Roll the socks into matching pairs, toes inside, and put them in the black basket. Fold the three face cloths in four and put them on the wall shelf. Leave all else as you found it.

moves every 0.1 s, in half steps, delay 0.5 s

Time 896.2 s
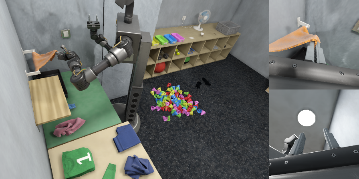C544 R427655623502403476403504477050e485757634 L361721561420527553557507582003e435700460

L533492511473516483500e468414536
L533496511474516484500
L535496510474516484500
L539500507474518484500
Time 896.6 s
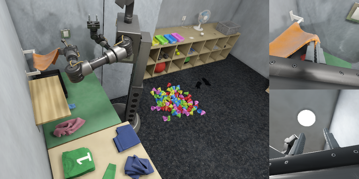C544 R427655623502403476403504477050e485757634 L368716563430545556567514573003e427683460

L541500506474518484500
L545502503474518484500
L549502503473518483500
L552502502471518482500
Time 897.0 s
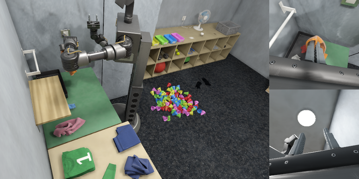C544 R427655623502403476403504477050e485757634 L374714565443563553577518562003e421666466

L555500501471518482500
L555500499471520482500
L556500498471520482500e493448554
L557500496473518483500e498438552
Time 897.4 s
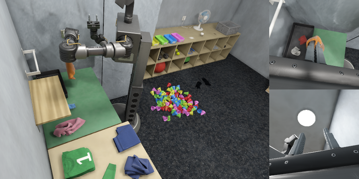C544 R427655623502403476403504477050e485757634 L382714567456577546585519549003e417655473

L555500495473516483500e501436554
L553500496474516484500e502446552
L548498496476516485500e504450553
L546498495478516485500e507452547
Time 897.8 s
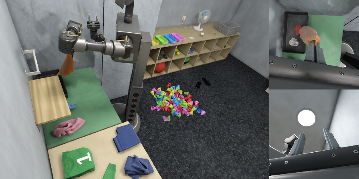C544 R427655623502403476403504477050e485757634 L393715567471589535592516535003e415646483

L542498495479514488500e505464546
L536500495483512490500e504476539
L530500496485510491500e504478535
L526500497488508492500e506478529
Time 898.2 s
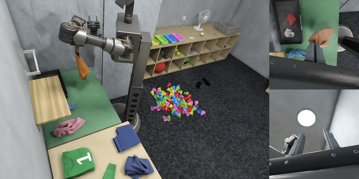C544 R427655623502403476403504477050e485757634 L404715566485597520597511521003e415634493

L519498498492506494500e508478521
L512498499495504496500e507482514
Le505488504
hold
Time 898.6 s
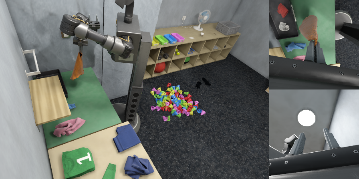C544 R427655623502403476403504477050e485757634 L412715565495600507599505511003e416627502

hold
hold
hold
hold
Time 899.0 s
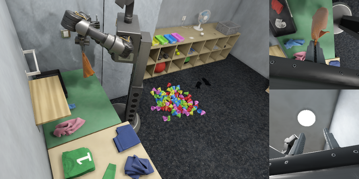C544 R427655623502403476403504477050e485757634 L416714564499600500600501506003e417622507

hold
hold
hold
hold
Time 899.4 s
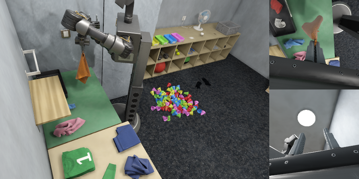C544 R427655623502403476403504477050e485757634 L416714564499600500600501506003e417622507

hold
hold
hold
hold
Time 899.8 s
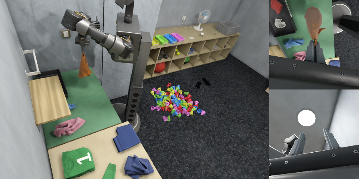C544 R427655623502403476403504477050e485757634 L416714564499600500600501506003e417622507

hold
hold
hold
hold
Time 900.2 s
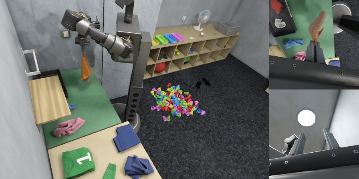C544 R427655623502403476403504477050e485757634 L416714564499600500600501506003e417622507

hold
hold
hold
hold
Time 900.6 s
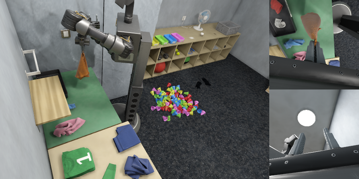C544 R427655623502403476403504477050e485757634 L416714564499600500600501506003e417622507

hold
hold
hold
hold
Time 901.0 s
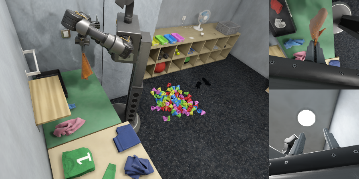C544 R427655623502403476403504477050e485757634 L416714564499600500600501506003e417622507

hold
hold
hold
hold
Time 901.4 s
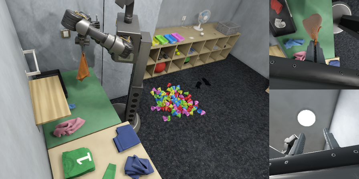C544 R427655623502403476403504477050e485757634 L416714564499600500600501506003e417622507

hold
hold
hold
hold
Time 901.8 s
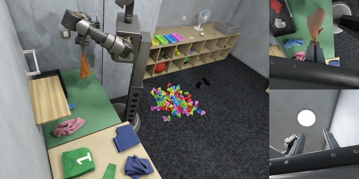C544 R427655623502403476403504477050e485757634 L416714564499600500600501506003e417622507

B500500505
B500500516
B500500529
L502500496 B500500540
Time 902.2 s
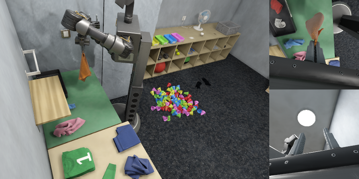C544 R427655623502403476403504477050e485757634 L416714564499600500600501506003e417622507

R501498494 B500500549
L503500495 B500500558
B500500566
R500500500 B500500573
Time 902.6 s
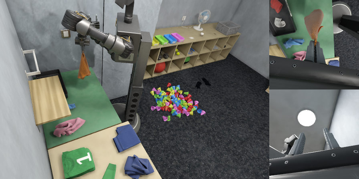C544 R427655622502403476403504475050e484757633 L417714563499600500600501508003e418622505

R501500498 L501498498500498500500 B500500576
B500500580
B500500582
B500500581
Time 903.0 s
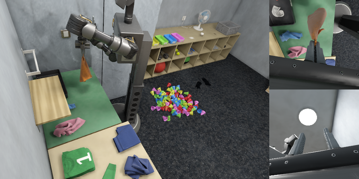C544 R422655609505403476407504462050e477757628 L420715549499600500598501521003e430622493

B500500579
B500500574
B500500569
L499500502 B500500561
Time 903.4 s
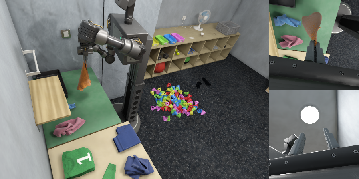C544 R418655588511403478418504443050e467757619 L430714529500600500590501543003e452622476

L499500502 B500500553
B500500542
R498500504 B500500532
B500500520
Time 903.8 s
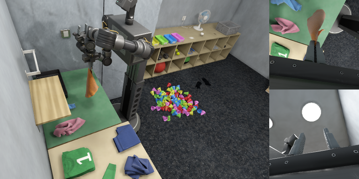C544 R419655565515403481433504426050e460757606 L444714510499600500578500562003e477622464

L496500503 B500500510
R498500504 L496500503
hold
hold
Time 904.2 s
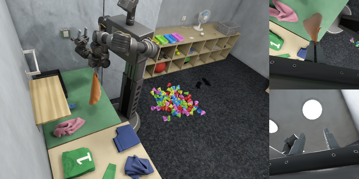C544 R423655551518403484445504417050e457757597 L455714501499600500568501573003e497622459

hold
hold
hold
hold
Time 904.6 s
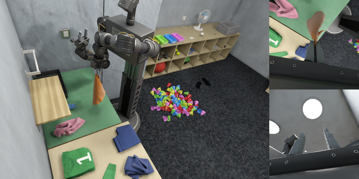C544 R424655546519403485449504414050e456757595 L459715498499600500564501577003e501622459

hold
hold
hold
hold
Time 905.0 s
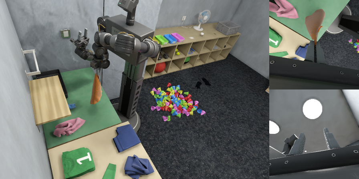C544 R424655547519403484449504414050e456757595 L459715498500600500564501577003e501622459

hold
hold
hold
hold
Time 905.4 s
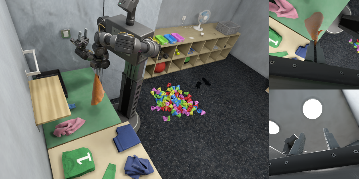C544 R424655547519403484449504414050e456757595 L459715498500600500564501577003e501622459

hold
hold
hold
hold
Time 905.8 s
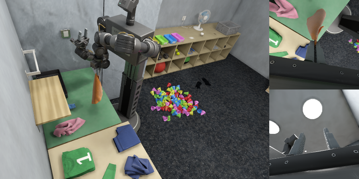C544 R424655547519403484449504414050e456757595 L459715498500600500564501577003e501622459

hold
hold
hold
hold
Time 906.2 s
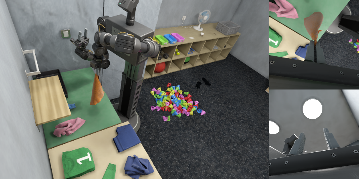C544 R424655547519403484449504414050e456757595 L459715498500600500564501577003e501622459

hold
hold
hold
hold
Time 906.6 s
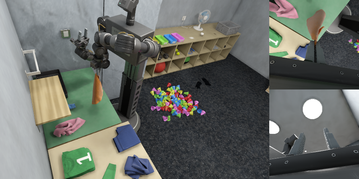C544 R424655547519403484449504414050e456757595 L459715498500600500564501577003e501622459

hold
hold
hold
hold
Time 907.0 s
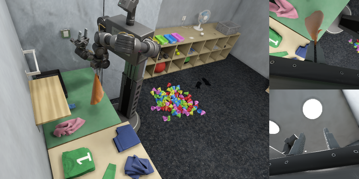C544 R424655547519403484449504414050e456757595 L459715498500600500564501577003e501622459

hold
hold
hold
hold
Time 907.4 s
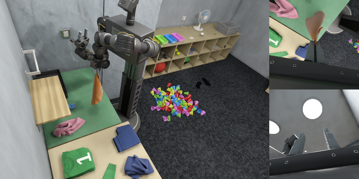C544 R424655547519403484449504414050e456757595 L459715498500600500564501577003e501622459

hold
hold
hold
hold
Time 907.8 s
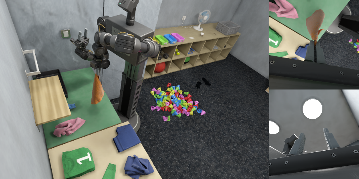C544 R424655547519403484449504414050e456757595 L459715498500600500564501577003e501622459

hold
hold
hold
hold
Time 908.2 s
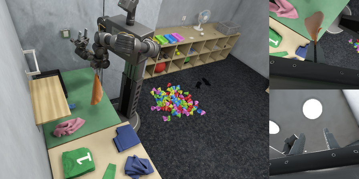C544 R424655547519403484449504414050e456757595 L459715498500600500564501577003e501622459

hold
R500506500502500501500 L500500500500518500500
R499512497503500504500 L500500500500536500500
R498524495504502506500 L500500500500550500500
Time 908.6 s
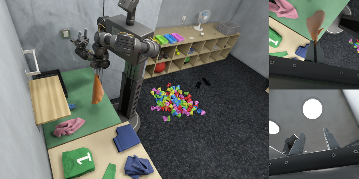C544 R424655547519403484449504414050e456757595 L459715498500600500564501577003e501622459

R495534491505502509503 L500498500500556500500
R494546489508502511500 L500500500500564500500
R494554489509502513500 L499500502500570500500e499490506
R493564486512502517500 L499500502500576500500
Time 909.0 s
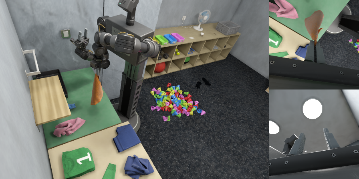C544 R424655547519403484449504414050e456757596 L459715498500600500567501574003e501622459

R494570484512502517500 L501498503500578500500
R493574481514504518500 L502500501500582500500
R493578481515504520500 L500500500500586500500
R494580480514504522500 L501500498500590500500e500488509
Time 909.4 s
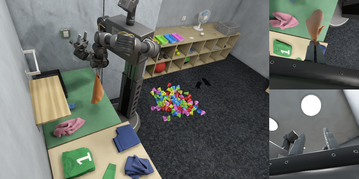C544 R423660545523404481448504415050e452758601 L459714498500600500587501549003e501621459

R494584480514502522500 L500498500500592500500
R495582482517502521500 L500498500498596499500
R494580484517504521503 L499500502500598500500
R497576483515504520500 L500500500500600500500
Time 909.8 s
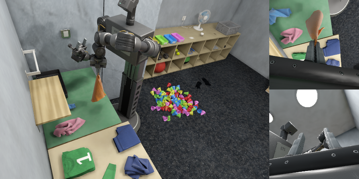C544 R422675542534410472446506416053e443757612 L459715498500600500600500492003e501620460

R499574484515502520500 L501500498500600500500e503488508
R500570485514500522500 L501500498500600500500
R502572486514498522500 L500500500500602500500
R502574486513498524500 L500498500500602500500
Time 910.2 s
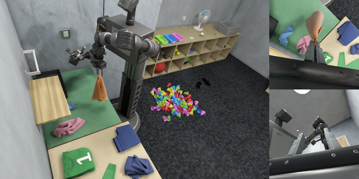C544 R421692538546419463443506418053e429754622 L459714498500600500576500435003e501618461

R503580484515496525500 L500498500500602500500e501488507
R503584484516496527500 L500500500500600500500
R503586484517496530500 L500500500500600500500
R502588486519496531500 L502500501500598500500e501490507
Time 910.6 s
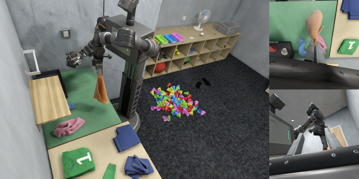C544 R420707535555430454441506419056e416748628 L459715498500600500517500402003e501616463

R502588486519496531503 L502500501500596500500
R503588488517496530500 L502500501500592500500
R503584488517496530500 L500500500500588500500
R501580487518496528500 L501498498500586500500e502488510
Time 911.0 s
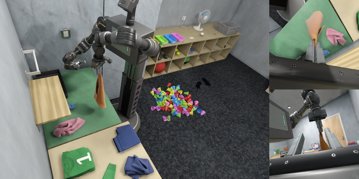C544 R421722532567445450442504419056e401740628 L459714498500600500451499413003e501614464

R501574487516496527500 L501498498500582500500
R503568488513496524500 L502498501500578500500
R502562490512496521500 L502500501500574500500
R502552492511498518500 L500500500498568499500
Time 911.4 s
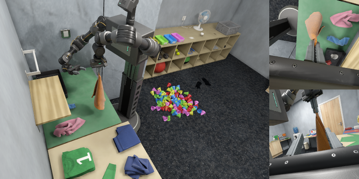C544 R421740529577465447444502417059e390732624 L459715498499600500408499461003e501613465

R501544494510498516500 L500500500498562499500
R502530496506498511500 L500500500500556500500
R501518498503498508500 L502500501500548500500e501492507
R501510498503500504500 L500500500500530500500
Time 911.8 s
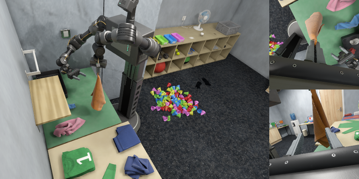C544 R421755527583486446446500416059e385728617 L459714498499600500401499517003e502611466

hold
hold
hold
hold
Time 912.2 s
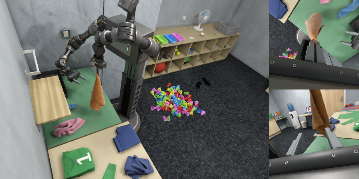C544 R422764526585498447447500415059e384726613 L459715498500600499417500556003e502610467

L502498501500502500500
hold
hold
L500500500
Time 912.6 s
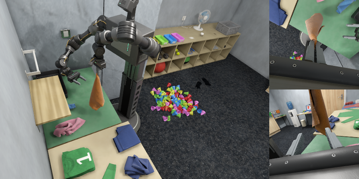C544 R422766526585500447447500415059e384726613 L459715498499600500426500567003e502609468

hold
hold
hold
hold
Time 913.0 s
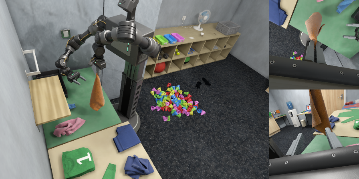C544 R422766526585500447447500415059e384726613 L459714498499600500426500567003e502609468

hold
hold
hold
hold
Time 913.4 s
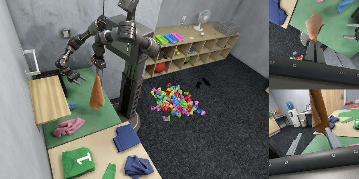C544 R422766526585500447447500415059e384726613 L459715498499600500426500567003e502609468

hold
hold
hold
hold
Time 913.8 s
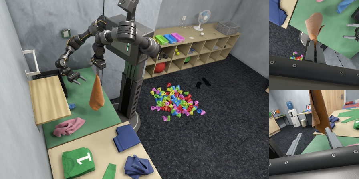C544 R422766526585500447447500415059e384726613 L459715498499600500426500567003e502609468

hold
hold
hold
hold
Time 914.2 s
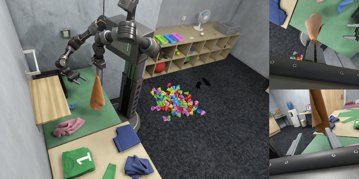C544 R422766526585500447447500415059e384726613 L459715498499600500426500567003e502609468

hold
hold
hold
hold
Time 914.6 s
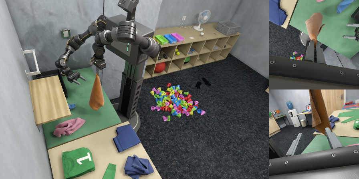C544 R422766526585500447447500415059e384726613 L459715498499600500426500567003e502609468

hold
hold
hold
hold
